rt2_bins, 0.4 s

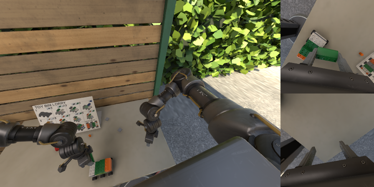R 339 -169 151, 0 0 -100, 82 -58 0, 78. L 358 220 135, 0 0 -100, 95 32 0, 63. Base. Camera 128 -26 815, 68 -24 -70, -33 -94 0

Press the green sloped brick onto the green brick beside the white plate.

0 128 128 128 128 128 128 75 99 112 122 127 129 57 135 128 128 128
